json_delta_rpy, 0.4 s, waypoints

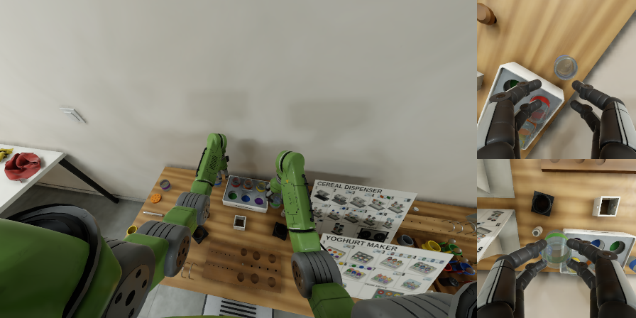R 466 -108 205, 0 -1 -100, -5 100 -1, 29, tips 19 -22 146, 18 24 146, -18 23 147, -18 -24 147. L 603 191 124, 0 -1 -100, 88 48 0, 47, tips 18 31 147, 18 -31 147, -18 -32 146, -18 32 147. Base. Camera 111 14 878, 63 10 -77, 16 -99 0

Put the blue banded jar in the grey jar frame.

{"right": {"position": {"x": 29.8, "y": 164.5, "z": -23.4}, "rotation": {"roll": 0.6, "pitch": -0.3, "yaw": 0.0}, "grip": 0.12, "thumb": {"thumb_x": -0.7, "thumb_y": 15.6, "thumb_z": -5.8}, "index": {"index_x": 0.0, "index_y": -25.1, "index_z": -10.0}, "middle": {"middle_x": 0.0, "middle_y": -25.1, "middle_z": -10.0}, "ring": {"ring_x": 0.0, "ring_y": 25.9, "ring_z": -10.9}}, "left": {"position": {"x": 3.6, "y": 39.6, "z": -12.9}, "rotation": {"roll": 0.3, "pitch": 0.2, "yaw": 13.5}, "thumb": {"thumb_x": 0.1, "thumb_y": 0.6, "thumb_z": -0.1}, "index": {"index_x": 0.0, "index_y": 0.5, "index_z": 0.2}, "middle": {"middle_x": 0.0, "middle_y": -0.4, "middle_z": -0.2}, "ring": {"ring_x": 0.0, "ring_y": -0.2, "ring_z": 0.0}}, "base": {"forward": 0.1, "left": 0.0, "turn_left": 0.0}}
